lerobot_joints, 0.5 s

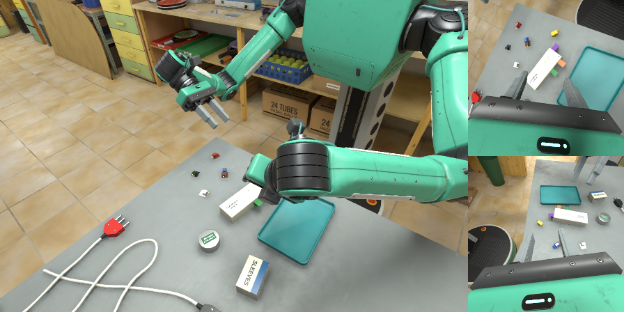R joints 45 19 -22 93 -90 97 -64, 602 -66 151, -14 82 -55, 93 30 21, 45. L joints 64 31 -45 74 -83 101 -114, 669 175 130, -21 -58 -79, -51 75 -42, 68. Torso joints 574. Camera 942 447 560, -44 -60 -67, -77 64 -6
{"right_j1.pos": 45.0, "right_j2.pos": 18.7, "right_j3.pos": -22.2, "right_j4.pos": 93.2, "right_j5.pos": -90.4, "right_j6.pos": 97.0, "right_j7.pos": -64.3, "right_grip.pos": 41, "left_j1.pos": 64.3, "left_j2.pos": 31.2, "left_j3.pos": -45.2, "left_j4.pos": 74.0, "left_j5.pos": -83.1, "left_j6.pos": 101.1, "left_j7.pos": -113.8, "left_grip.pos": 61, "t1.pos": 573.8}

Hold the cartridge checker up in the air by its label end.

{"right_j1.pos": 45.1, "right_j2.pos": 18.7, "right_j3.pos": -22.2, "right_j4.pos": 93.3, "right_j5.pos": -90.3, "right_j6.pos": 97.1, "right_j7.pos": -64.2, "right_grip.pos": 41, "left_j1.pos": 78.0, "left_j2.pos": 20.5, "left_j3.pos": -65.2, "left_j4.pos": 57.3, "left_j5.pos": -86.8, "left_j6.pos": 105.6, "left_j7.pos": -129.4, "left_grip.pos": 61, "t1.pos": 572.4}
